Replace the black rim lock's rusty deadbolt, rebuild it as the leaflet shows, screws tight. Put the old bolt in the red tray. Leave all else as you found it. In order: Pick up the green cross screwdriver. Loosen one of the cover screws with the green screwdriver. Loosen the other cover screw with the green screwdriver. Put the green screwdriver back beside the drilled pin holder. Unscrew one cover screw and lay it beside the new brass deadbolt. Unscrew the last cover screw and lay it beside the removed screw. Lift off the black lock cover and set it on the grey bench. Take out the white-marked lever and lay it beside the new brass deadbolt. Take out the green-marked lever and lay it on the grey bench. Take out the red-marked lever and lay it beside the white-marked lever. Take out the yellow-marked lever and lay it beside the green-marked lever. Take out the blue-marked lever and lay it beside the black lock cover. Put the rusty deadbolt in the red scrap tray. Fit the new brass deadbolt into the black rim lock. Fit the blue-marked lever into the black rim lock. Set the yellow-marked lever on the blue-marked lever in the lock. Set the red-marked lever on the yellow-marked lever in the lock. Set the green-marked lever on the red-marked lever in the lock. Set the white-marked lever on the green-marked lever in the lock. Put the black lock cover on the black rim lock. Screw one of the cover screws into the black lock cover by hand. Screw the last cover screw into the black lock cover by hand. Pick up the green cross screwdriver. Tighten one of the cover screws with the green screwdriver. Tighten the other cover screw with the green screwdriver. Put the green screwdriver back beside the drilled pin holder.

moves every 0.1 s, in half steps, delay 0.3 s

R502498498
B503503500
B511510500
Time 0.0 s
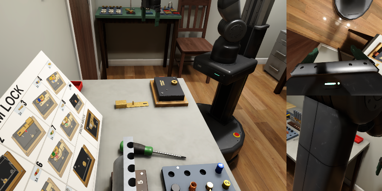C536 R510574529500600500559500419110e590470514

B522520500
B532530500
B539536501
B542540501
B543540500
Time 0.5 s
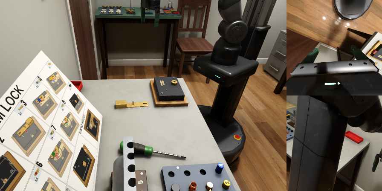C536 R508574517500600500559500419110e588470502

B540538500
R502500502 B535533500
B527526500
B518516500
B507506501
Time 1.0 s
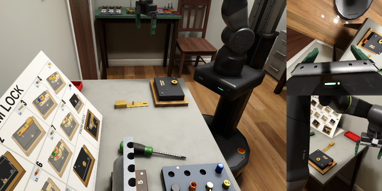C536 R502574487500600500559500419110e582470472

hold
hold
hold
hold
hold
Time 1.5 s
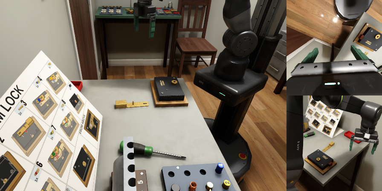C536 R502574481500600500559500419110e581470467

hold
hold
R501498482500502500460
R498498461500506500460
R497500435500510500460
R497500410500514500500
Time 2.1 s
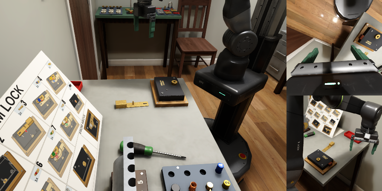C536 R501574481500600500559500419110e581470466

R494498390500518500460
R494498379500520500472
R492500377500520500500
R492500377498520502500
R492498377498520502500
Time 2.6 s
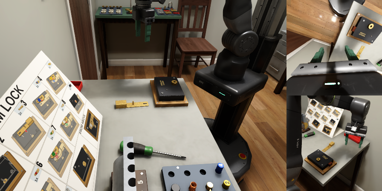C536 R500574458500600501548500412054e580470459

R492498375498520500500
R490498375498520500500
R492500377500520500500
R492500377500520502500
R492500377498520502500
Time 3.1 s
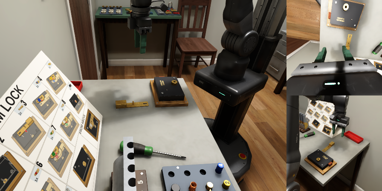C536 R497574424500600500531500405053e576474446

R492498377498520500500
R492498377498520500500
R492500379498518502500
R493502381498518502500
R494510390498518500500
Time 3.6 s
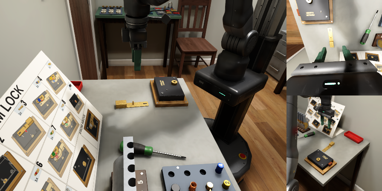C536 R495574390500600501512501401053e569482429

R494520400500516500500
R494530416500514500500
R495540430498512500500
R496546451498510500500
R498550463498506502500
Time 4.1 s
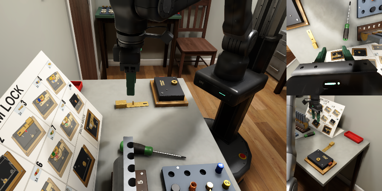C536 R493577359500600501495501400053e563495411

R499556471498504502500
R500562478500504500500
R500570486
R501572492
R500558498
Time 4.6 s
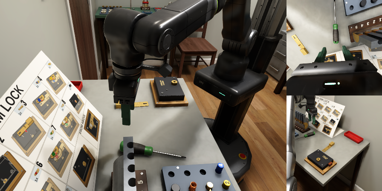C536 R492592347500600500488500401053e559505402

R500540500
R502520502
R502506502
hold
hold
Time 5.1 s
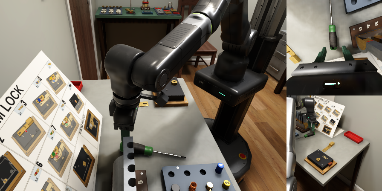C536 R492607345500600501487501401053e557511399

hold
hold
R501496504
hold
R501496504
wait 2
R502512502498502500497
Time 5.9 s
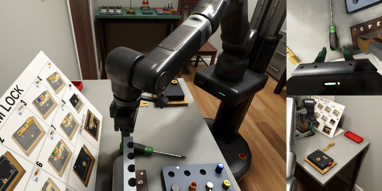C536 R492607345500600500487501401053e557510399

R502528502
R500544502500502502500
R499552504500502502500
R501548504
R499532504500502500500
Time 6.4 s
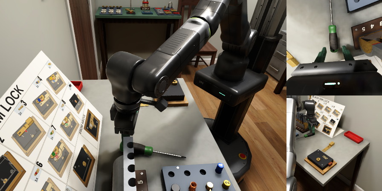C536 R492613345500600500486500401050e556512398

R500516502
hold
hold
R502498502498500500495
R502498502
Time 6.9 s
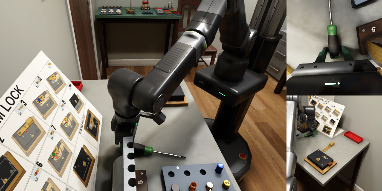C536 R492621346500600500485500401050e554516396

R500498502500500500495
R500498500500500500495
R502498500500500500495
hold
R502498502500500502495
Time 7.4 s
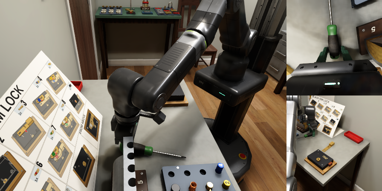C536 R492621346500600500485500401045e554516396

R500498502500500502495
R502498502500500500500
R502498502500500500495
hold
R500498502500500500495
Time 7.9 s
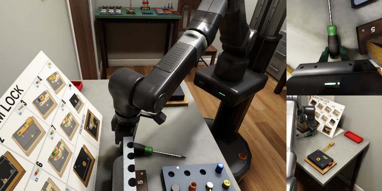C536 R492621346500600500485500401035e555516396

hold
R502498502500500500495
hold
hold
hold
R500482502
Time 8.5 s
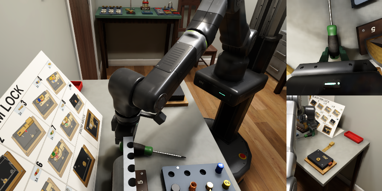C536 R492621346499600500485500401033e555516396

R500460502
R500436502
R501422506
R500418512500500502500
R497424518500498502500
R496432524499498504500
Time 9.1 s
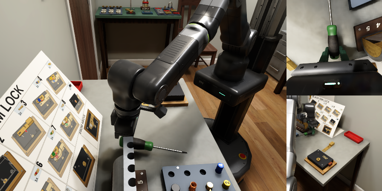C536 R491611346499600500485500401033e557510399

R493436531501498506500
R493442539501496508500
R492448547501496508500
R488452563500494512500
R483456580499492516500
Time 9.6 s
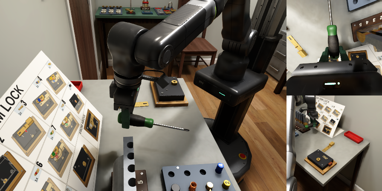C536 R490592352495600500487499401033e561499407

R482466596501492520500
R480476608502492523500
R477486616502490523500
R476494622502488525500
R475496626502488527500
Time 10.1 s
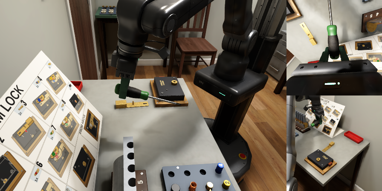C536 R486582373480598499493498400033e568485423

R475496624500488526500
R477498614500490524500
R481504600501492520500
R488524573502494514500
R493542543502496511500
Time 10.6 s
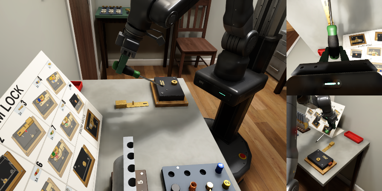C536 R479580406458590496505498400033e574476441

R497548518
R501540506
R502522502
hold
hold
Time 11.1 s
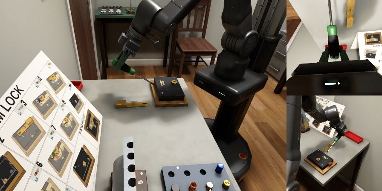C536 R476589420449586495510500400033e569477443

hold
hold
R502498498
hold
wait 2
R516496503
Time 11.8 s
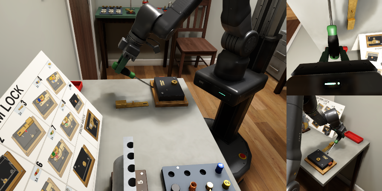C536 R476591420449586495510500400033e569478442

R530490503501500496500
R544474505500500488500
R552462507502500478500
R558456506503500472500
R562456504503500472500
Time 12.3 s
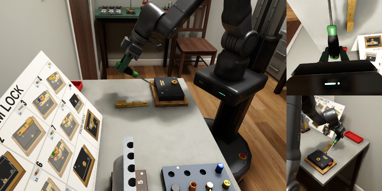C536 R481589420452587495509500400033e573475444

R566460505503500472504
R570466506503500470500
R572472506503500470500
R574478506503500470500
R574486508503500472500
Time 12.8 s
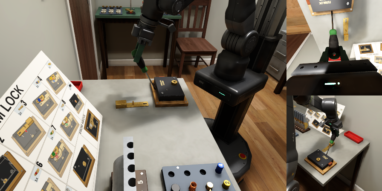C536 R498578422475597497509499400032e584470449

R568492507502500474500
R550500506501500482500
R526506502502500490500
R512512502501500494500
R504516501
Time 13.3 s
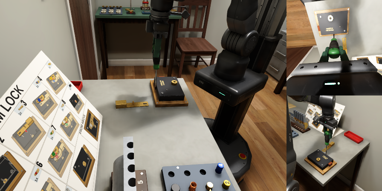C536 R515575423497600499509499400032e590468452

R502510500
R502508500
hold
hold
R502494500500500498490
R502476500
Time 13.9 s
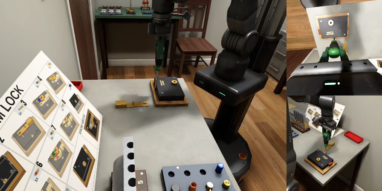C536 R516577423500600499509499400032e589469452

R502450500500502500500
R502436498500506502500
R506446489500520500500
R510464475500536500500
R515484460500554500500
R520494453500568500500
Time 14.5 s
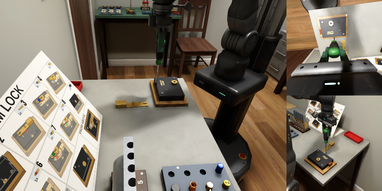C536 R517567423500600499505499400031e594467455

R520498455500568500500
R517500460500560500500
R513500472500544500500
R509498481500528500500
R504498490498514500500
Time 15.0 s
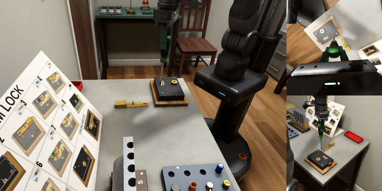C536 R521563412500600500453500412031e595467452

hold
hold
hold
hold
R504510503502500502500
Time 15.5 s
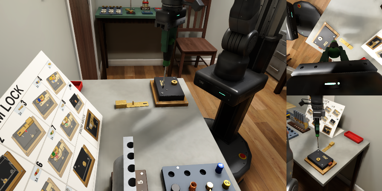C536 R522564408500600499437500422031e595468451

R504520503
R504522501
R502520500
R502518500500498500500
R502514502
R502508502500500500500
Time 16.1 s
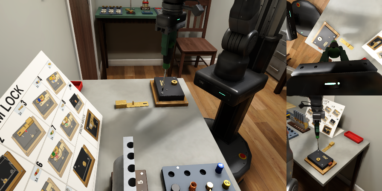C536 R523568408499600500437500422031e594468450

hold
hold
R502506502502452500500
R502506502502404500500
R501506504500388500500
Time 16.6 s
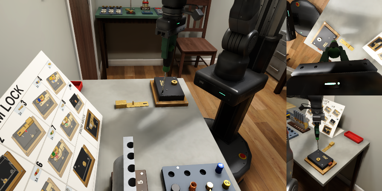C536 R523570408499600500438499422031e594468450

R499506504500386498500
R499506504500384500500
R500504502500384500500
R500504502500384500500
R500504502500384500500
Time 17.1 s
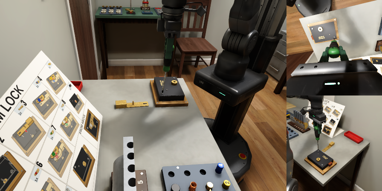C536 R523570409500600499521500402031e594468450

R500504502500386500500
R500504500500386500500
R500504500500384500500
R500504500500384500500
R500504500500386500500
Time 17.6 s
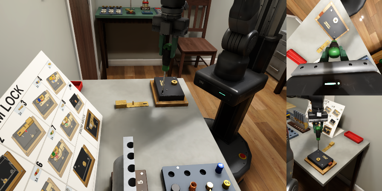C536 R522570409500600499596500473031e593468450

R500504500500386498500
R500504500500384498500
R500504498500384498500
R502506498500384498500
R502506498500386498500
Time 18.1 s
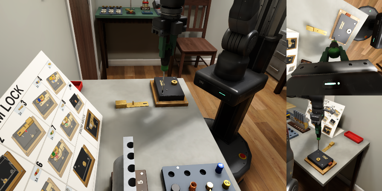C536 R521570409500600500569500572031e593468450

R502506498500386498500
R504506499500392498500
R504506501500432498500
R504506503500476498500
R502506502500496498500
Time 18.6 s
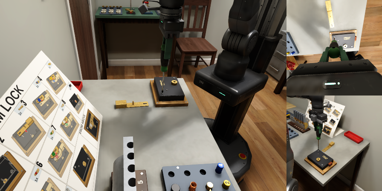C536 R521570408500600500470500595031e592468449

hold
R502504500
R504498501
R504488501
R504472503500502500500
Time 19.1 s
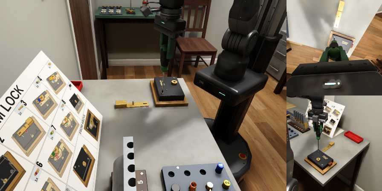C536 R521570408500600500451500587031e592468449

R501464504500508500500
R505474507500526500500
R506488511500546500500
R511496518500566500500
R513498520500584500500
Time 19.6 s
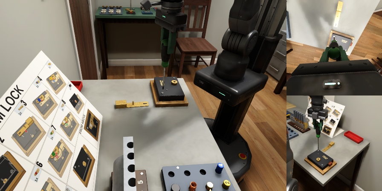C536 R522564409501600500460500592031e595468451

R514498523500596500500
R514500527500602500500
R514500527500604500500
R516498527502606500500
R516498525502606500500
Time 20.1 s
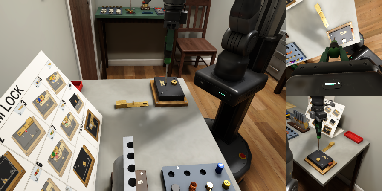C536 R525564414501600500538500593031e598467455

R516500525500606500500
R514498525500606500500
R514498527500606500500
R514500527500606500500
R514498527500606500500
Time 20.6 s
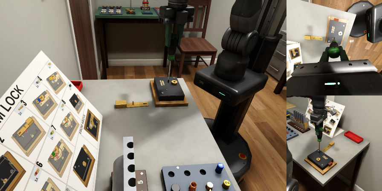C536 R529564421500600499598500518031e603466460

R514498525500606500500
R516500525500606500500
R516500527500606500500
R514498527500606500500
R514498525500606498500
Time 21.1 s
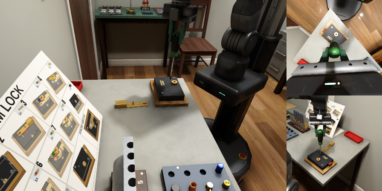C536 R533564428499600499568500427031e609465464

R514500525500606498500
R514500525500604500500
R514498523502598500500
R511498520502584500500
R510500516500568500500
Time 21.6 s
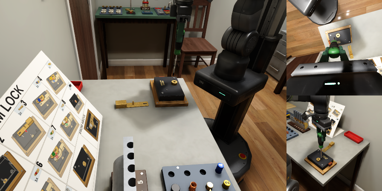C536 R536564435499600500475500403031e614465468

R508500512500548500500
R505500507500530500500
R501500504500514500500
hold
R500498500
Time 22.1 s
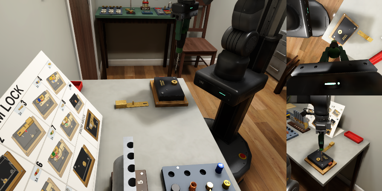C536 R539564439500600501427500432031e616465469

R500498498500500500500
hold
hold
hold
hold
R500500500
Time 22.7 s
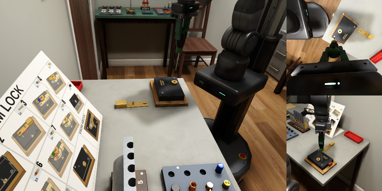C536 R539564439500600500426500433031e616465470

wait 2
R500510500
R498522500
R498524500
R500522500498502500500
R500518500
R500514500
R500508500
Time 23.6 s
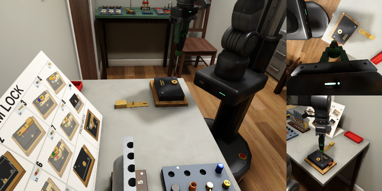C536 R538568439500600500425500433031e614465468

hold
hold
R502508500500452500500
R502508500500404500500
R502508500500386500500
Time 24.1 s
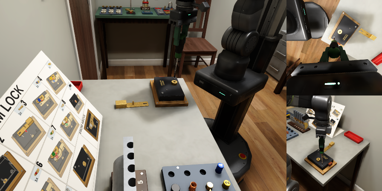C536 R538570440500600500425500434031e613465467

R500508500500384500500
R500508500500384500500
R500508502500386500500
R500506502500386500500
R500506502500384500500
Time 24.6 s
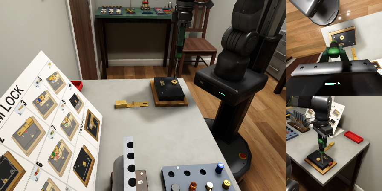C536 R538570440500600500515500401031e613465467

R500506500500384500500
R500506500500384500500
R500506500500384500500
R500506500500386500500
R500506500500386500500
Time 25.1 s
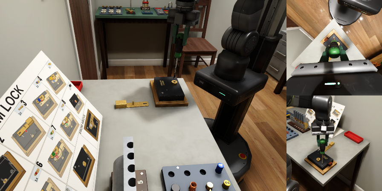C536 R538570440500600500594500467031e613465467

R500506500500384500500
R498506500500384500500
R498508500500384500500
R500508498500386500500
R500508498500386500500
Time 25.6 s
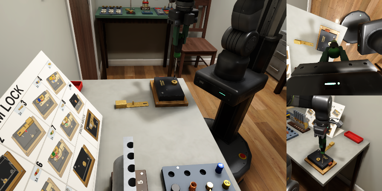C536 R538570440500600500574500567031e613465467

R500508500500384500500
R500508500498392500500
R500508500500432500500
R500508498500476500500
hold
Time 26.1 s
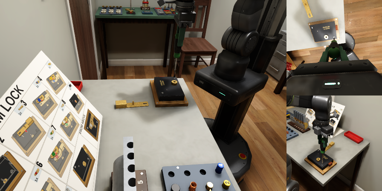C536 R538570440500600500478500597031e613465467

hold
R500500500500500500504
R500490500
R500474498500502500500
R499464492500508502500
R494474477501524504500
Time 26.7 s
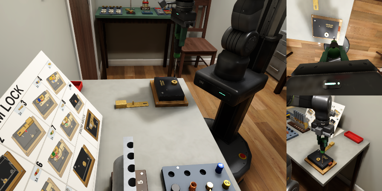C536 R538569440500600501467499595031e613465467

R487492459503544507500
R480502440505566509500
R476504423504582511500
R474504413506594515500
R473506408506600515500
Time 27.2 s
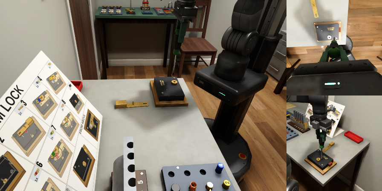C536 R535564431496600504500496600031e611465466

R473506406506604515500
R473506406506608515500
R475510405508610513500
R477512405513608508500
R481516406514608500500
